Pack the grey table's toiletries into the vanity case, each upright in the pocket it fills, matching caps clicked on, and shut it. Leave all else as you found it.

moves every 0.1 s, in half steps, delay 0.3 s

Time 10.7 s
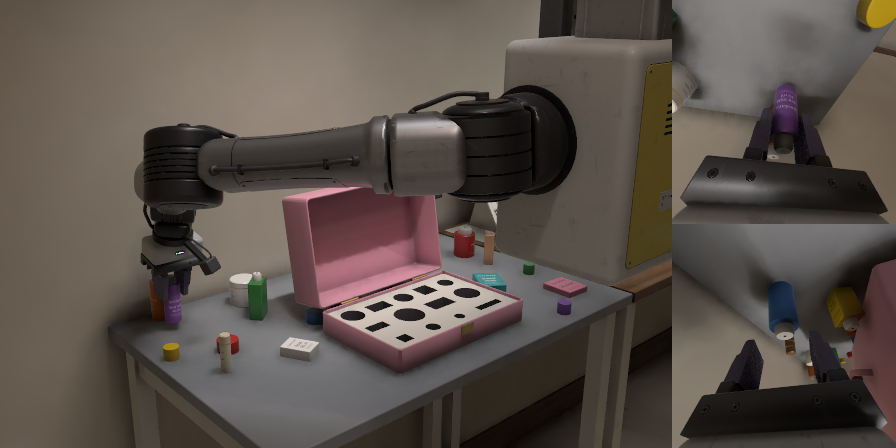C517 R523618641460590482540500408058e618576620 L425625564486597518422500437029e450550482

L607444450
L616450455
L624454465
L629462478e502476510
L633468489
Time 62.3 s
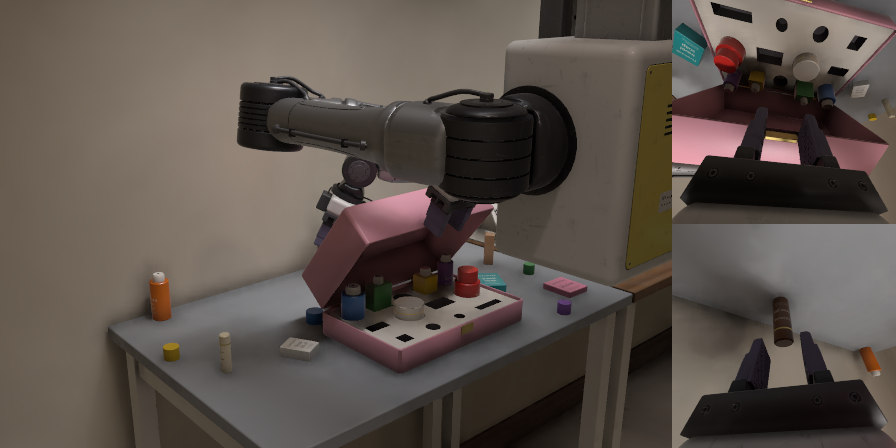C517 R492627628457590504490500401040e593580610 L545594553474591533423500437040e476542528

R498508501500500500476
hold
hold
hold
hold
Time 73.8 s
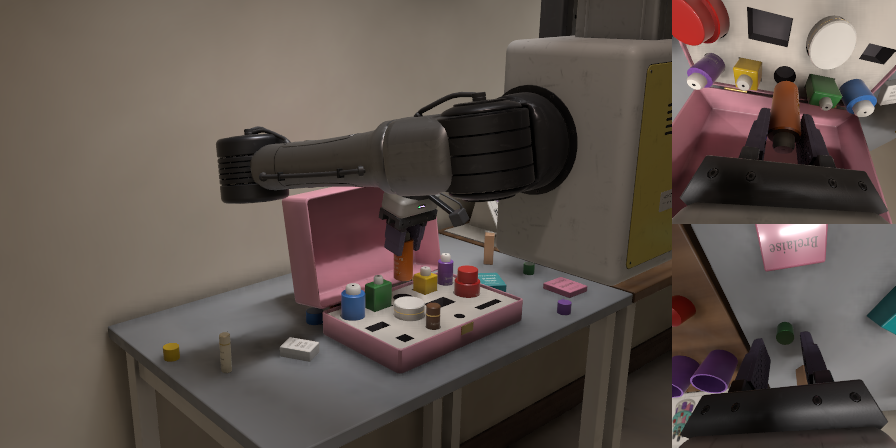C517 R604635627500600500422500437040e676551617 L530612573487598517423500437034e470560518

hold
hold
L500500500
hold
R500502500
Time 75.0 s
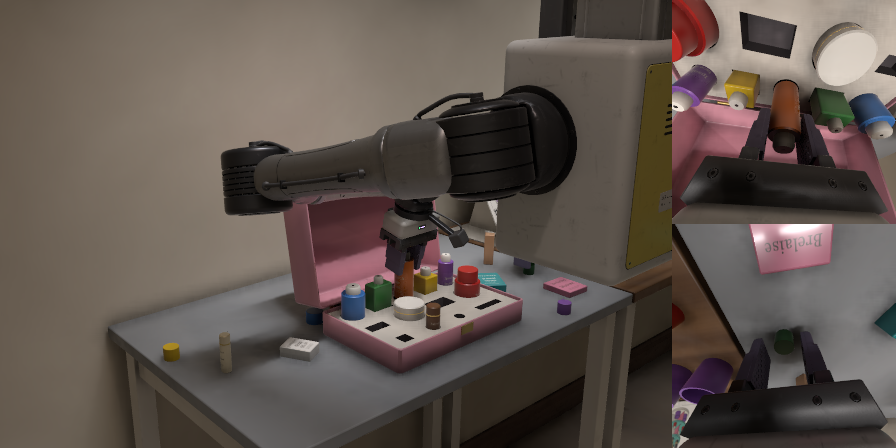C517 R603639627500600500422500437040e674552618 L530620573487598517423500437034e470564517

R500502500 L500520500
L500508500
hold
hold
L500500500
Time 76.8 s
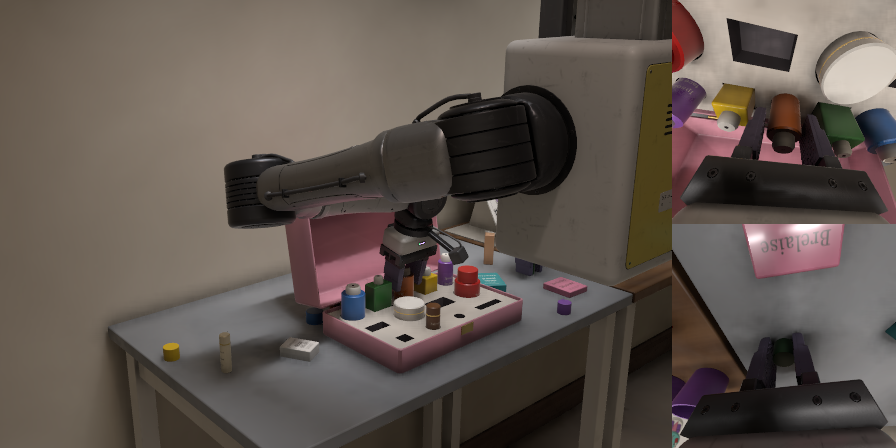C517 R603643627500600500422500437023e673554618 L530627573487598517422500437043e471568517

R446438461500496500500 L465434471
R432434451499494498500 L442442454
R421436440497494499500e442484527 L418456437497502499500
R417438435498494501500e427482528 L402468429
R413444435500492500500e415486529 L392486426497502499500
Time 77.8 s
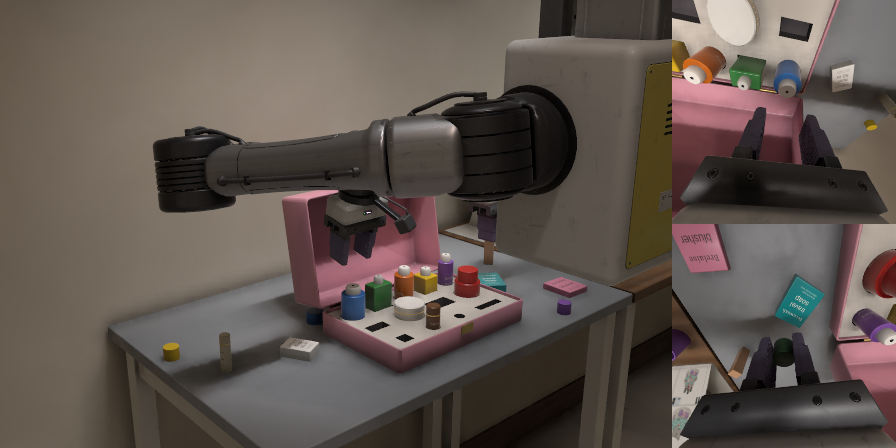C517 R576616607500600500428500431023e652547626 L502607552488598515422500438043e452554486

R403486426498490501500e373498493 L374538469492500495500e497496432
R401492427500490500500 L375542475492500495500e499496453
R401500427500490500500 L374546480492498495500e501502474
R403506426501492502500 L375550482492498495500
R406512429501492502500 L381552486493500494500
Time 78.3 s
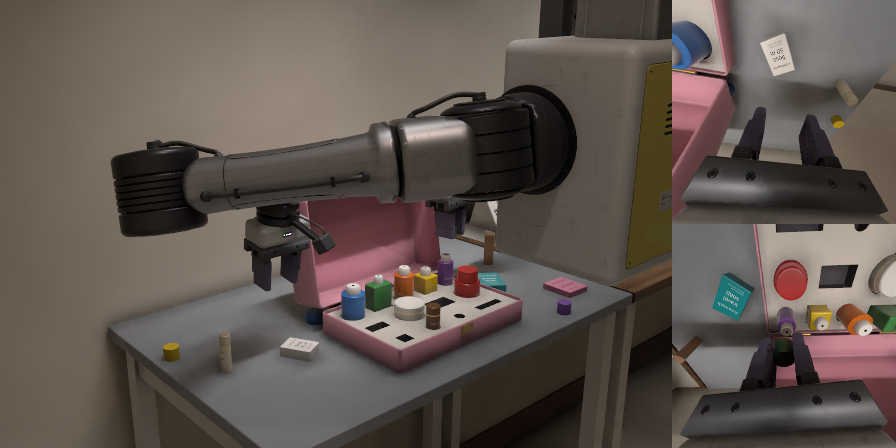C517 R551609588500600500433500425023e621546627 L471614540493599509422500438043e448552460

R412518433500492500500 L391552489493500494500
R424522441498494501500 L407548493494500496500
R437522454499496503500 L425546495495500498500
R464524473e460510475 L459538499
R488524492500498500500e482508488 L487528501
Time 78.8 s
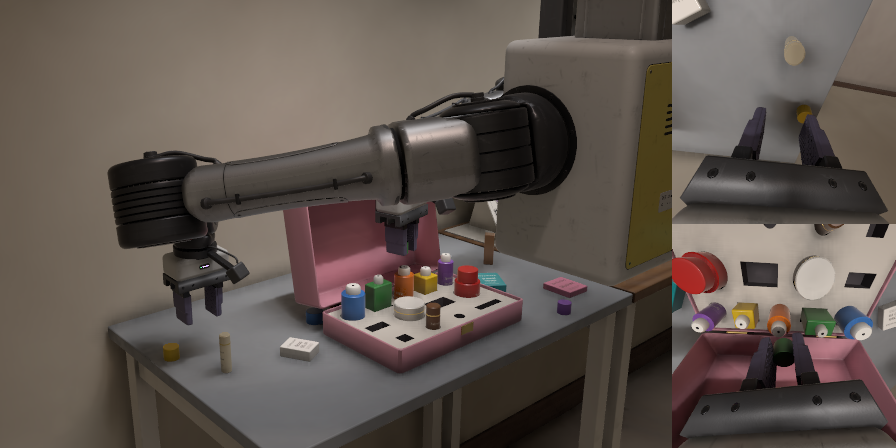C517 R527611569501600500440501420023e590550618 L440627535499600502422501437043e448555457

R501516502 L501516504
L503508503
hold
hold
hold
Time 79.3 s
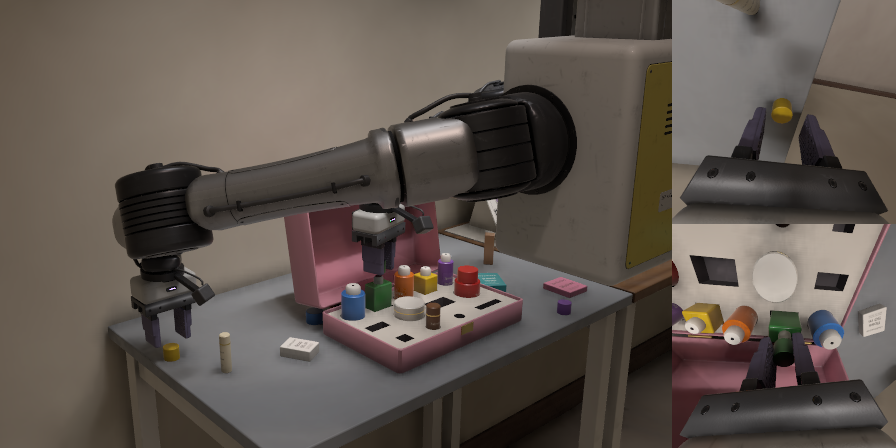C517 R518617563500600500441500419023e581553612 L429635534500600500422500437043e449559461

hold
R500506500 L501512502
R499512498 L501524502
R499518498 L502532499
R500524500 L502532499
R500532500 L500524500
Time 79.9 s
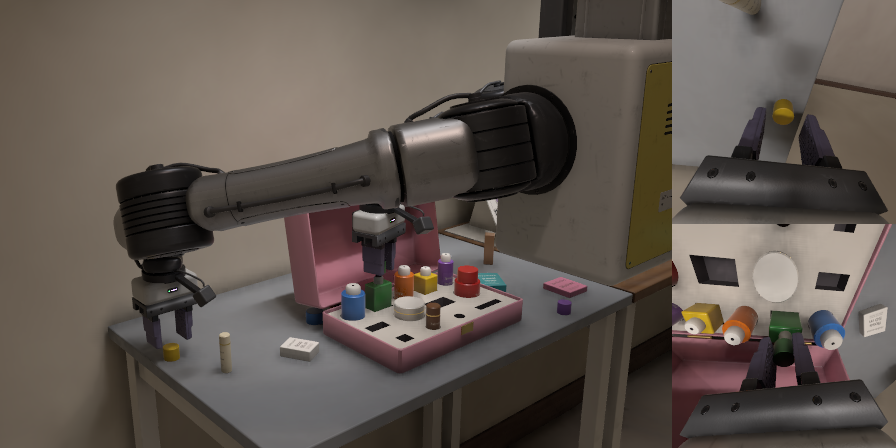C517 R518617563500600500441500419023e581553612 L429636535500600500422500437043e449560461

R500536500 L500514500
R500528500 L498504501
R502526499
R502514499
R502504499
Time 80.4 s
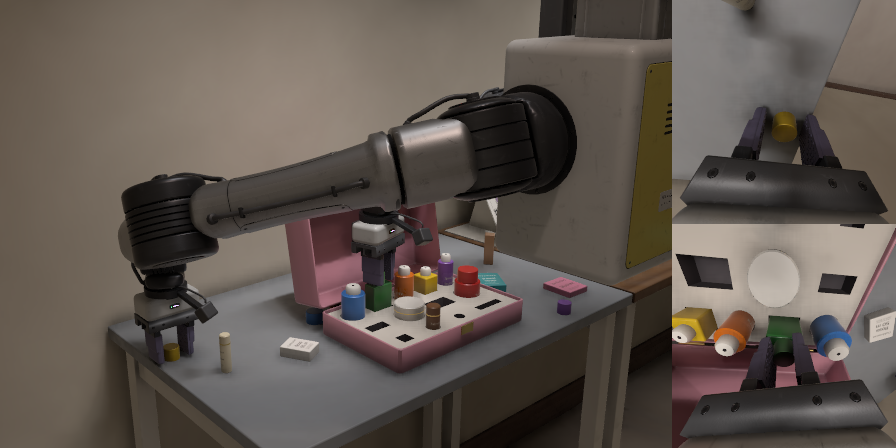C517 R518621563500600500441500419023e581556611 L430643535500600500422500437043e450563463

R502500499
hold
hold
hold
R500500500500500500510 L500500500500500500460
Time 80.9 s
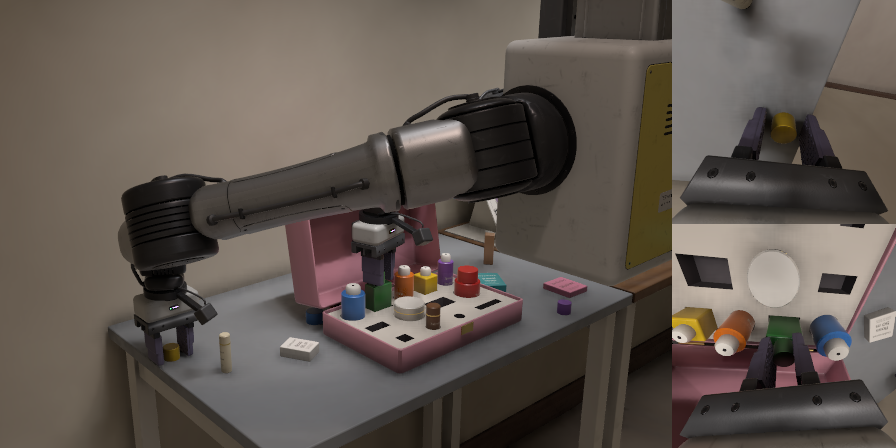C517 R518621563500600500441500419023e581557612 L429643535500600500422500437043e450563463

R500500500500500500508 L500500500500500500460
L502500499500500500460
hold
L500500500500500500462
hold
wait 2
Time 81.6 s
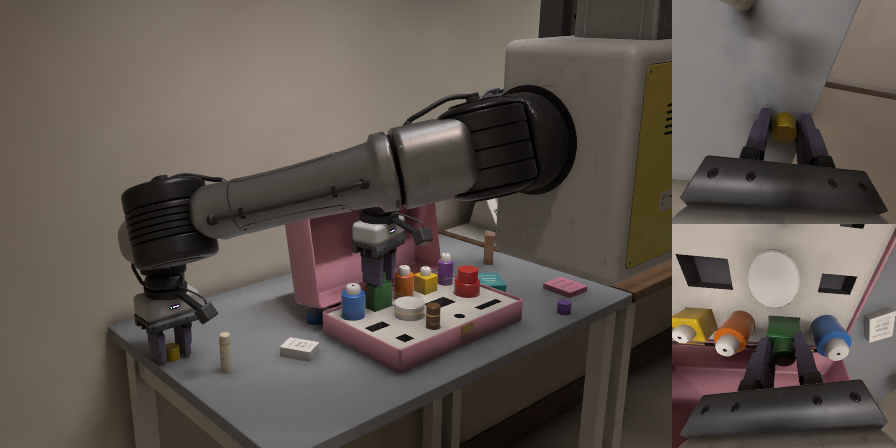C517 R518621563500600500441500419031e581557612 L430643535500600500422500437029e450563463

R500498500 L500498500
R500486500 L500486500e496486501
R502472499 L504470499
R510464503 L518450497
R522466507500498500500 L540436493
R543470522500496500500e538472526 L564426493
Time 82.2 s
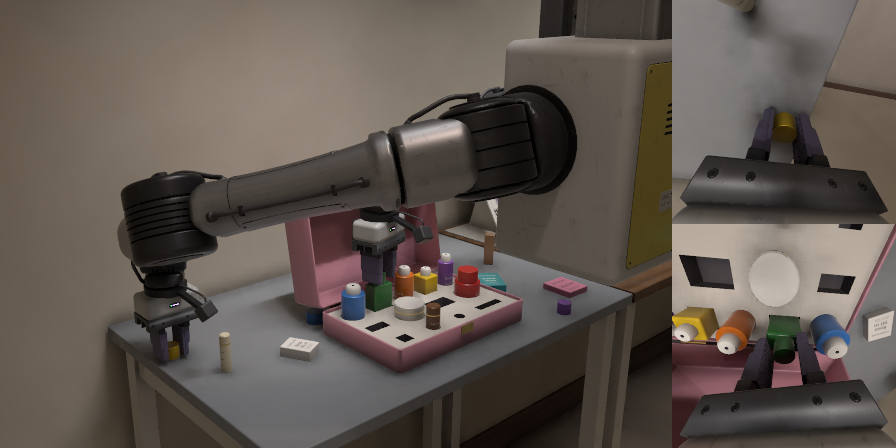C517 R518620563500600500441500419031e581556612 L430641535500600500422500437026e450562463

R565474539500494500500 L581420492
R582480558500492500500 L595418497
R593486569502490499500 L606420502
R599490578502490499500 L612426508
R601494585500490500506e631480535 L617434515e496476523
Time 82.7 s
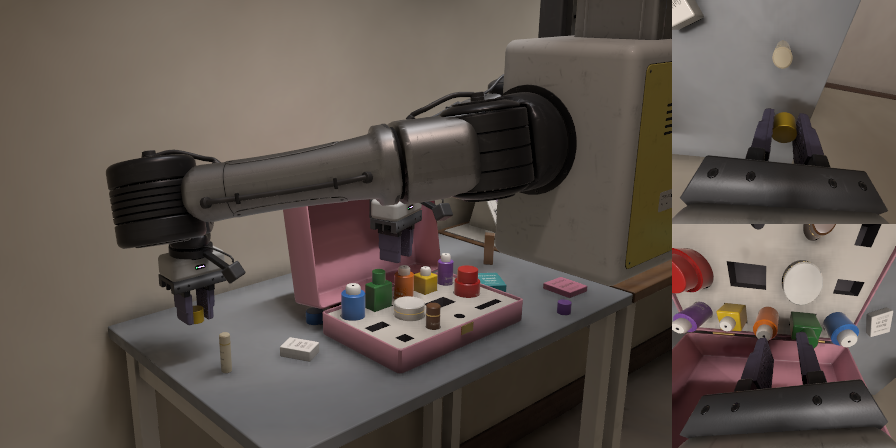C517 R528612568499600500444500417031e589550617 L444623533499600501422500437026e448554455

R600498592500488500500e639484526 L622444526e496482546
R598502597500488500500e637484516 L625456535e500484571
R591508602500488500500 L629468545
R583512605500488500500 L627480552
R575514610501488497500 L622492560
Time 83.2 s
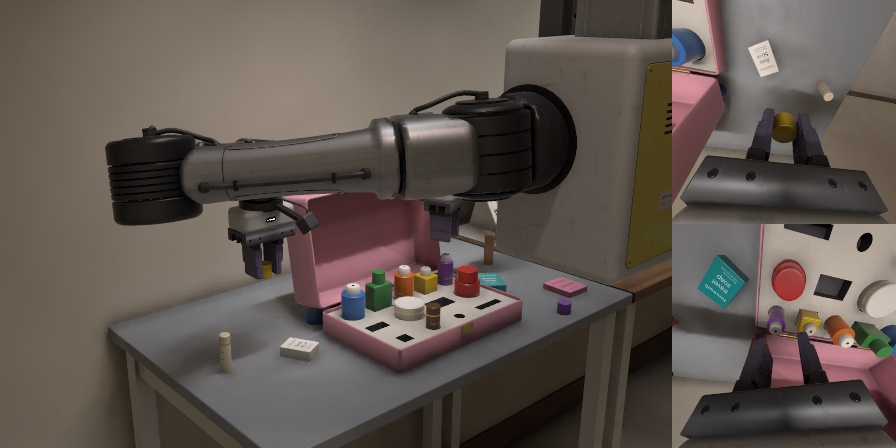C517 R553610590499600500453500412037e621546627 L473606537499600501422500437026e448548458

R570518615501488497500 L618502566
R563520613500488500500e570498486 L615512571e541514630
R556522607500488500500 L612520575e552514628
R547522600502490499500 L607528579
R539524590501492497500 L602534581
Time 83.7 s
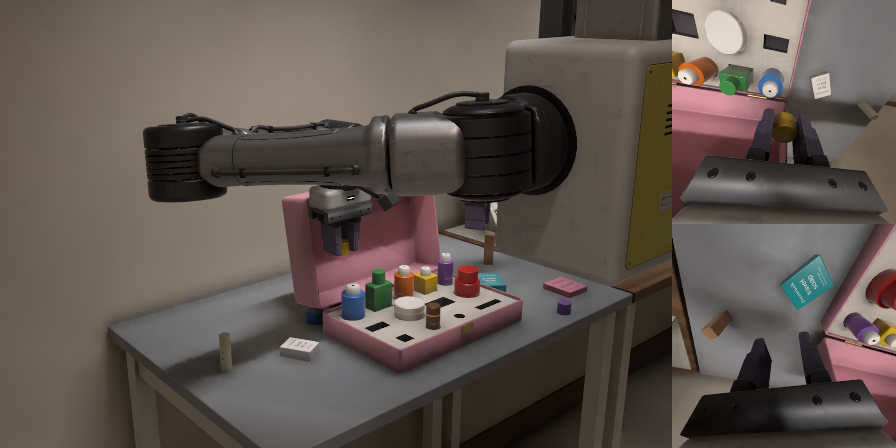C517 R574613618499600500462500407037e650545626 L504603552500600500422500437026e451549486

R528526573500494500500 L597540580
R522526556500494500500 L590542577
R512524532 L576542565
R502522510 L561540552
R497516499 L533534530e538516531
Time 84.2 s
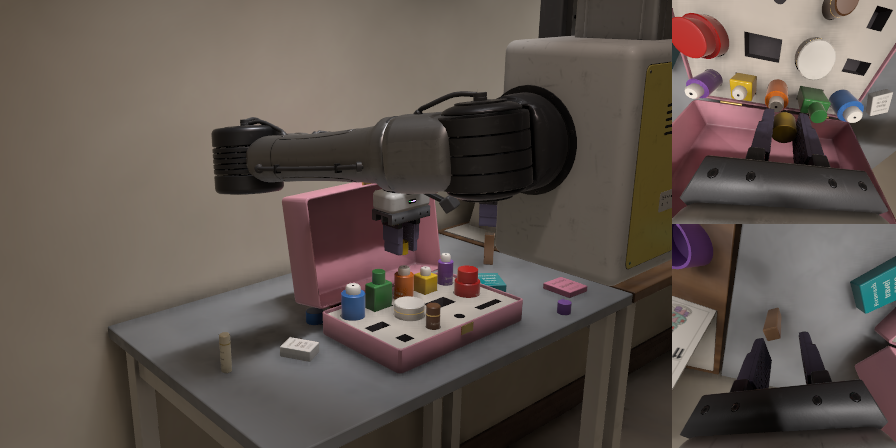C517 R584620641499600499469499405037e659546624 L531611572500600500422500437026e468555517

L509528512
L496516501
L497508499
R500500500
hold
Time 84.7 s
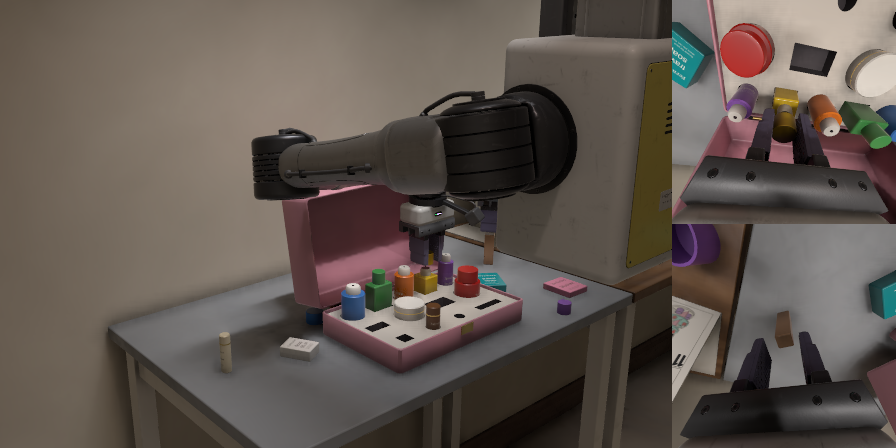C517 R585623644500600500471500404037e659548624 L542620581500600500422500437026e480561529

hold
L498500501
R500502500
R500514500500494500500 L499506503
R501528502500488500500 L499512503
R501538502500490500500 L501518502
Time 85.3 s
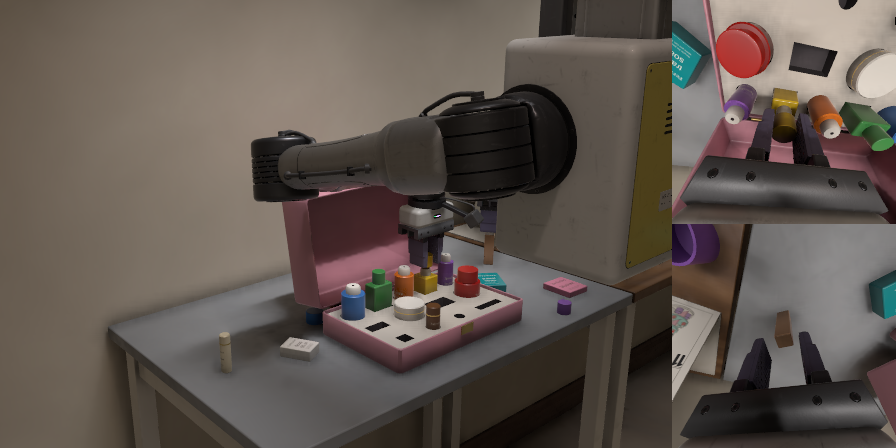C517 R585623643500600500470500404037e659548624 L541620581500600500422500437026e480562528

R500540500 L500522500
R499530498 L500532500
R500518500 L500536500
L500530500
hold
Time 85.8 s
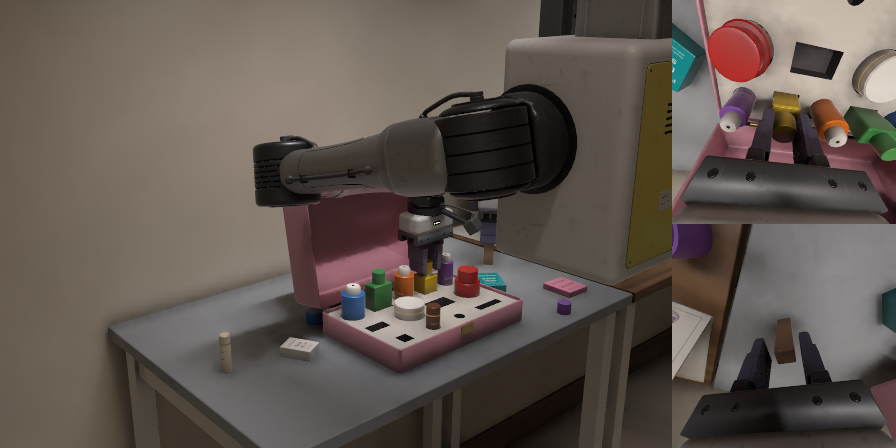C517 R585631644500600500476500403037e657551624 L541624582500600500422500437026e481564528

L499516498
L499504498500498500500
L500502500
hold
hold
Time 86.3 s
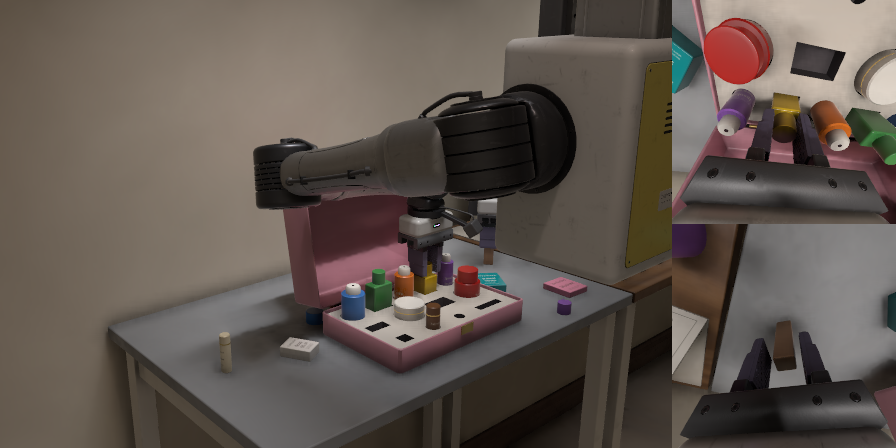C517 R585633644500600500476500403037e656552624 L541625582500600500422500437026e481565528

hold
R502500499500500500476 L500502500500500500510
L500502500500500500508
R500500500
hold
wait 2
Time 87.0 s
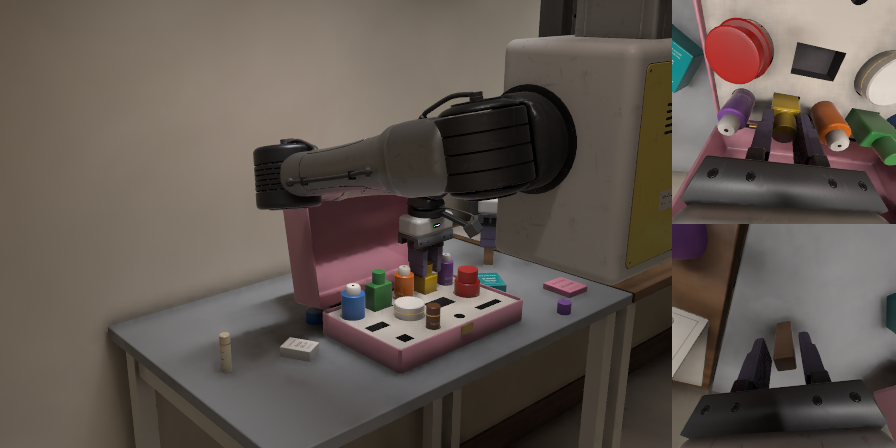C517 R585632644500600500476500403032e657552624 L541625582500600500422500437030e481565528

R500498500 L500498500
R500486500500500500492 L500486500
R499470496 L495468498
R490456480500504500500e504476500 L474440482e468458484
R478446459500506500500 L449420462500502500500
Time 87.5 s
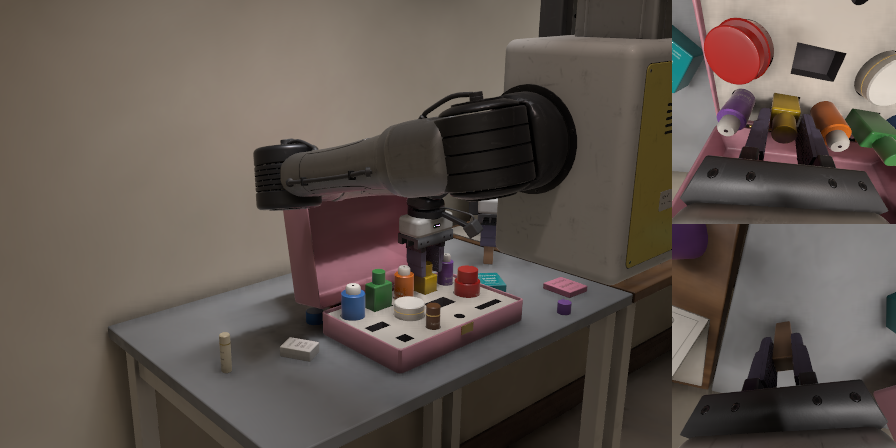C517 R585632644500600500476500403020e657552624 L541625582500600500422500437034e481565528

R464440435500510500500 L421424438501504502500
R456436418500512500500 L404446423501506502500
R451438405499514498500 L397468417501508502500
R448438398498516501500e457476510 L393480417501510502516e426476385
R443446391498518501500 L389490418501510502500e433478376
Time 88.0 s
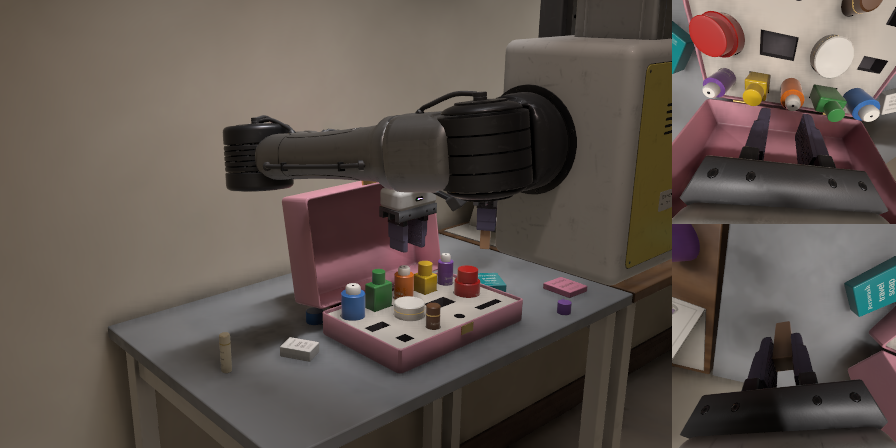C517 R580619634500600500471500404020e657547624 L530609573499600501421500438034e471556521

R440450388500518500500 L387498417500508500500e443484368
R438460384499518498500 L385504420500508500500e455490367
R436468383498520501500 L383508425500508500500e467490369
R435478381498520501500 L380510435498506501500
R435484381500520500500 L381512441497504499500
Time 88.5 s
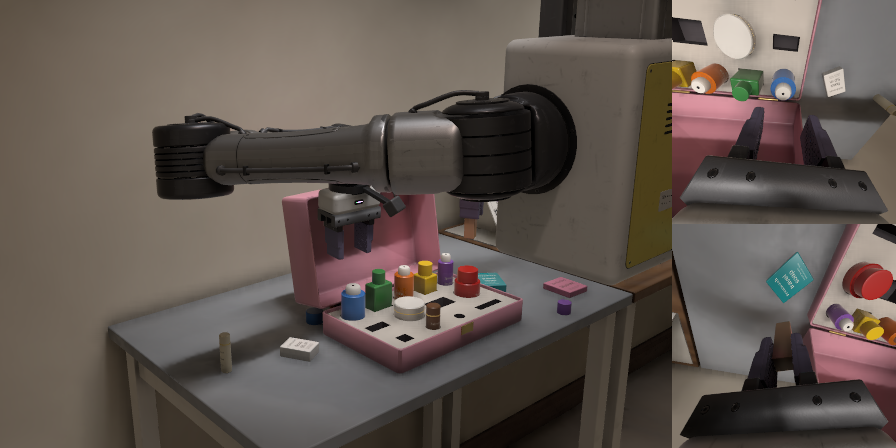C517 R566605607500600501457501410020e645541627 L502605552499600502417501445050e453550491

R435494381500520500500 L387514451497504499500
R433500382498520501500e366506475 L404512462497502499500
R435510381498520501500e364508465 L443508479
R436518383501520502500 L478502493498500501500
R438528384501520502500
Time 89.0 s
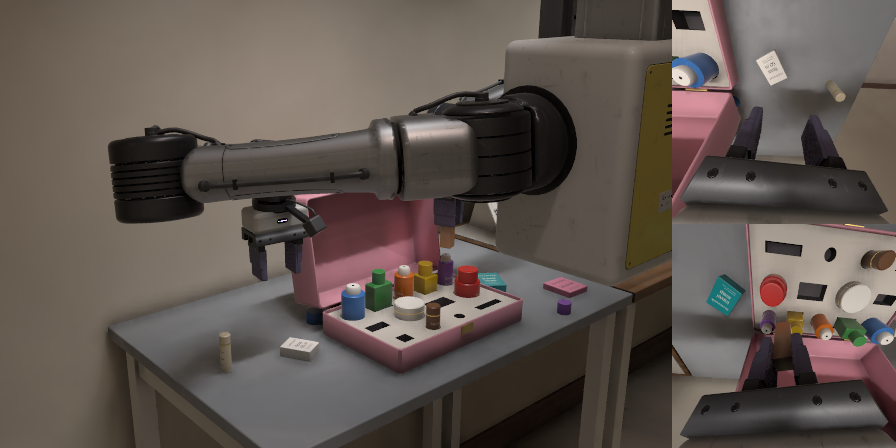C517 R550600576500600501442501419020e616540627 L472608536500600501414501449050e448548460

R441534386498520501500
R446542392498518501500
R453550400498516501500
R466552419500514500500
R477552436500510500500
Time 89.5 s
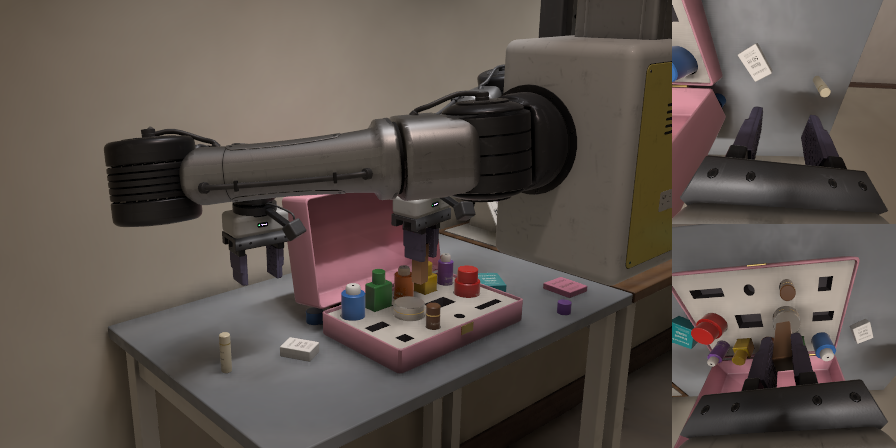C517 R534607546500600500428500430020e583546614 L467608534500600500414500449050e448548456

R489542466
R496532489498502501500e491516487
R499516503
hold
hold
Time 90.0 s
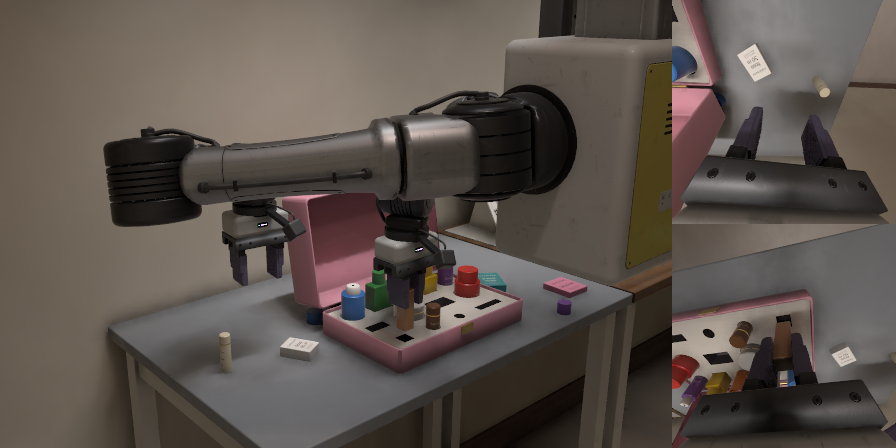C517 R527619529500600500423500437020e567557600 L467608534500600500414500449050e448548456

hold
R502506499
R502512499
R500518500
R500520500
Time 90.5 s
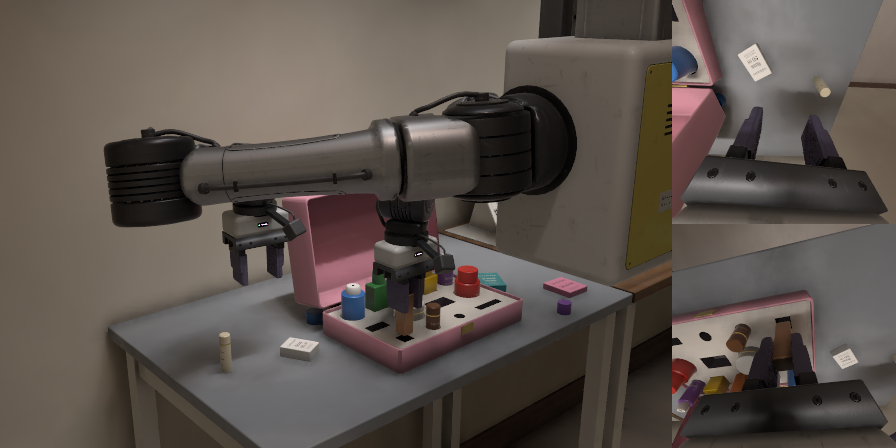C517 R527620530500600500422500437020e567558600 L467608534500600500414500449050e448548456

R500528500
R500534500
R500530500
R500520500
hold
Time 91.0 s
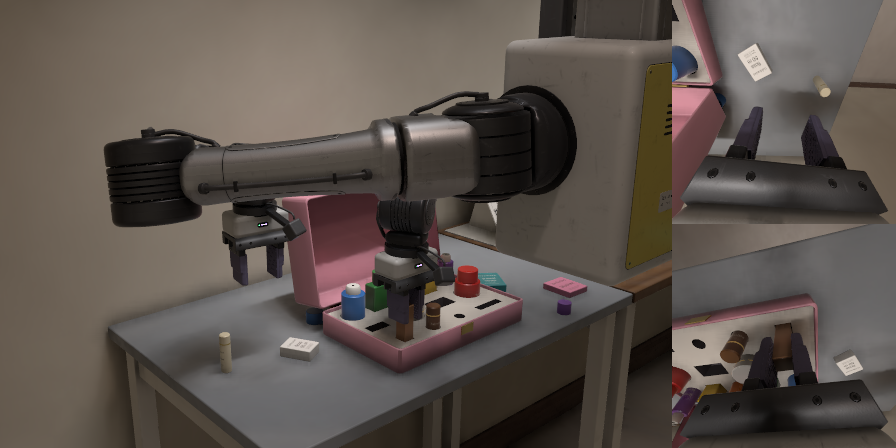C517 R527626530500600500422500437020e567561599 L467608534500600500414500449050e448548456

R500504500
hold
hold
R500502500500500500510
R500502500500500500507
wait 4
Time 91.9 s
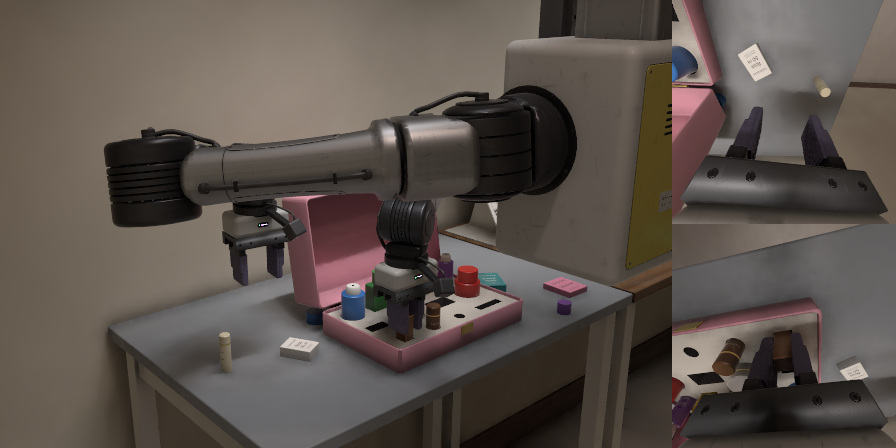C517 R527629530500600500422500437020e567564598 L467608534500600500414500449050e448548456

R500492500
R500478500
R497458508
R490442519
R485426538
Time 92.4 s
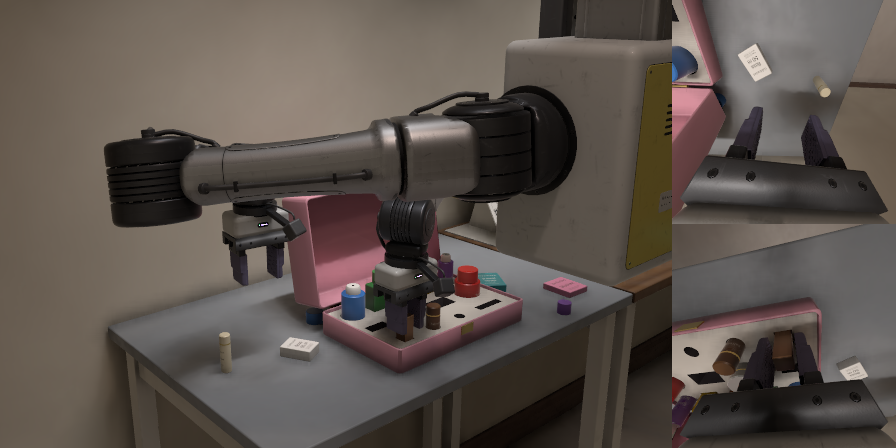C517 R527629530500600500422500437027e567564598 L468608534500600500414500449050e448548456

R486416557499500498500e524438534
R488410575497500497500e538432543
R489408588
R488408597497500497529
R489408599 L500500500
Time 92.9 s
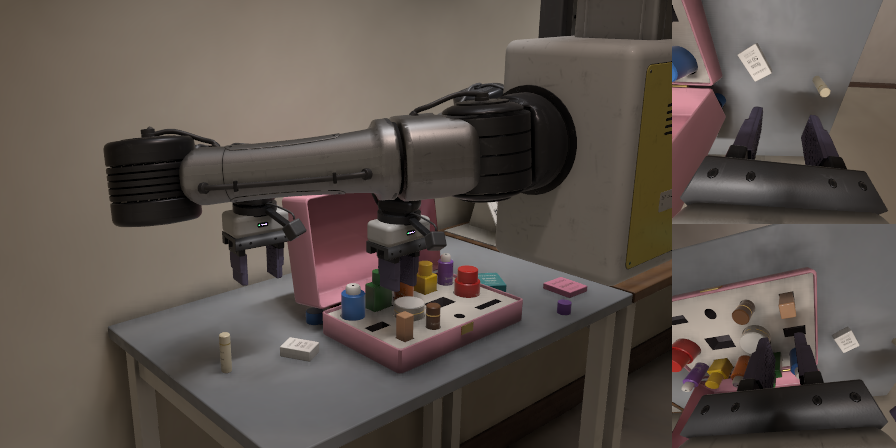C517 R524611539501600499422500437027e570553604 L467608534500600500414500449050e448548456

R489412599497500497500
R489418599
R490428596499500498500
R489436588499500498500
R491450576
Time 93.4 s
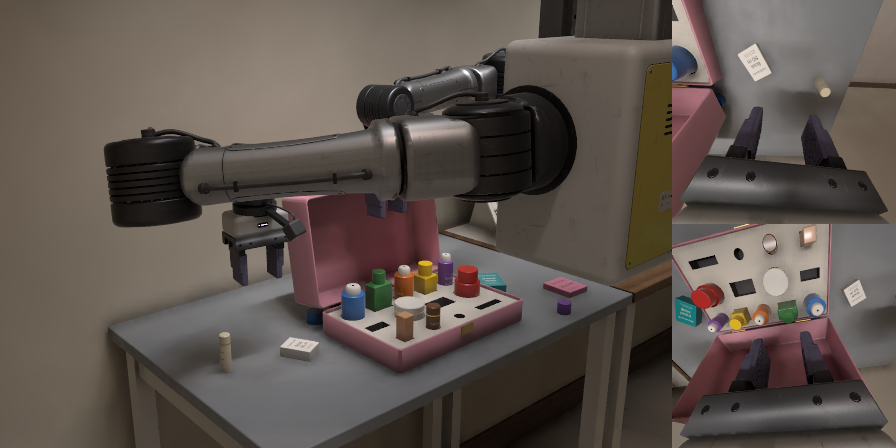C517 R521588563503600496422500437044e583538614 L467608534500600500414500449050e448548456

R491464561499500498500
R494486541
R496506519
R500516504500500500500
R501512497
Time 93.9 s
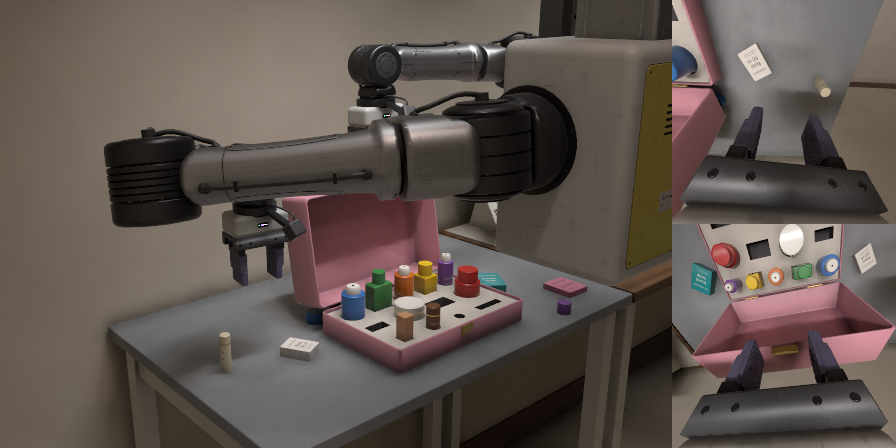C517 R519574583504600495422500437056e592532618 L467608534500600500414500449050e448548456

hold
R500502500
hold
hold
hold
R500512500
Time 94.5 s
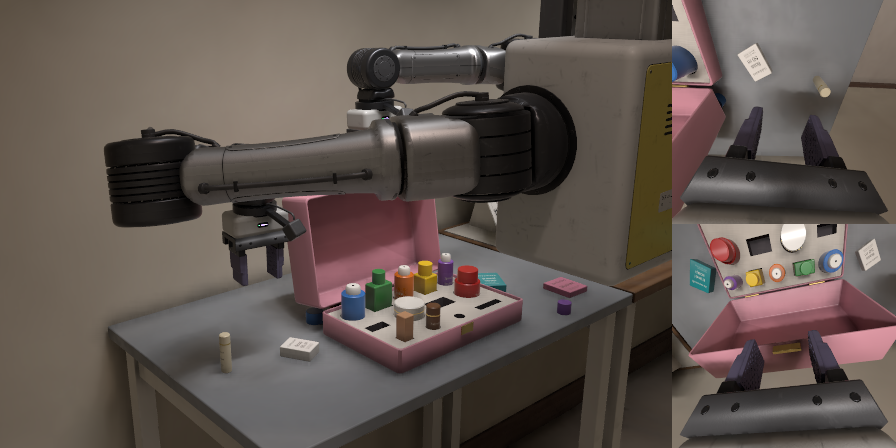C517 R519576584504600495422500437056e592533619 L467608534500600500414500449050e448548456

R500524500e500504500
R500530500
R500524500
R500514500
R500506500500500500460
R500502500500500500460
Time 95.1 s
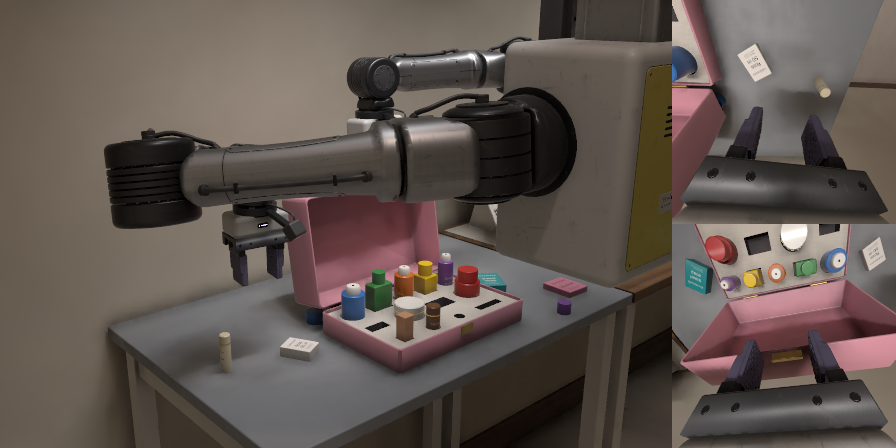C517 R519581584504600495422500437056e592534619 L467609534500600500414500449050e448549456

R500502500500500500460
hold
hold
R500500500500500500460
R500500500500500500460
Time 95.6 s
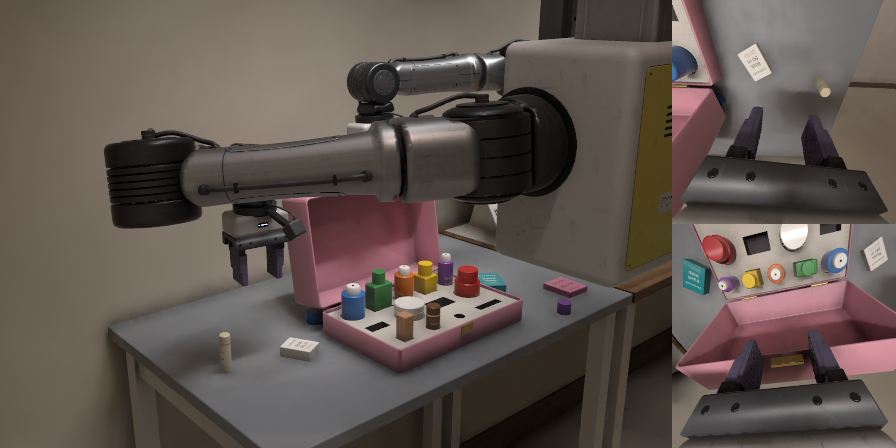C517 R519582584504600495422500437054e592535619 L467608534500600500414500449050e448549456

hold
R502500499 L500500500500500500495
R506500493503500501500
R513498484506500504500
R526498468510500509500
R538498453515500511500
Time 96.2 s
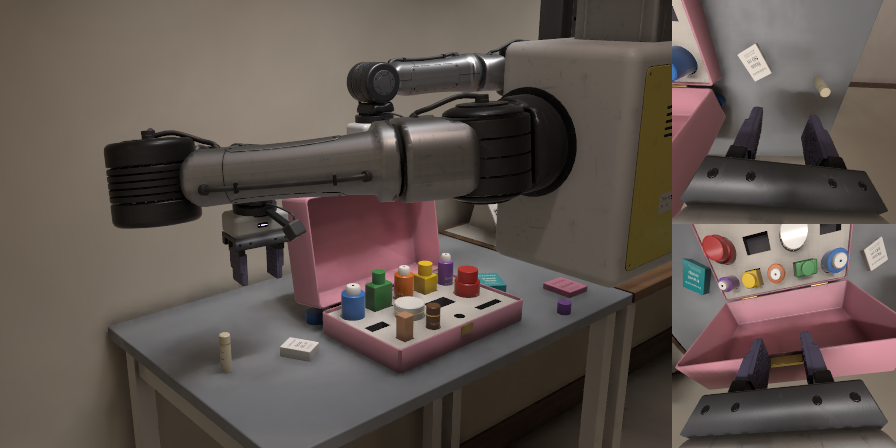C517 R519582584504600495422500437040e592535619 L467608534500600500414500449050e448549456

R551504437518500514500
R559512426522500517500 L503500503500504500500
R564522422524500518500 L508500516503520501500
R564532422524500518500 L517498534503540501500e499492537
R561544425524500518500 L525496553505558502500
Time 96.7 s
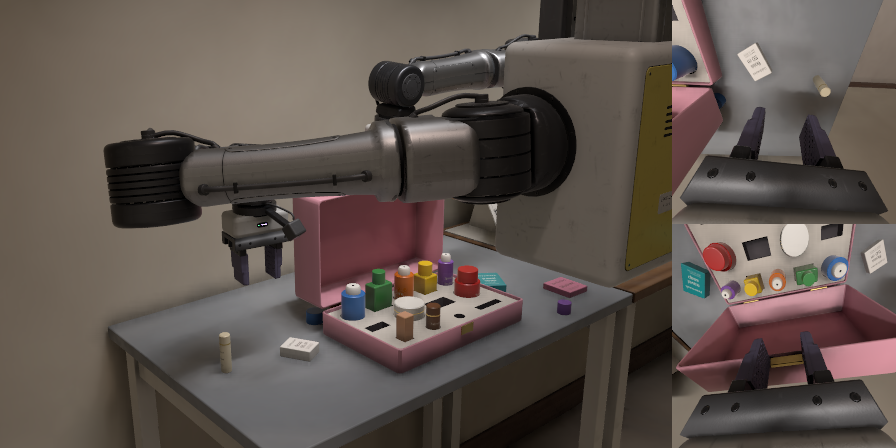C517 R526582576494600507422500437040e595533620 L467608534500600500414500449045e448549456

R556552429524498518500 L529494568507570502500
R554562434524498517500 L534498577506576500500
R549570438521500515500 L537498584506576500500
R545578444518500514500 L539502590508578499500
R539582451518500512500e422572438 L542506591510578498500e517504583
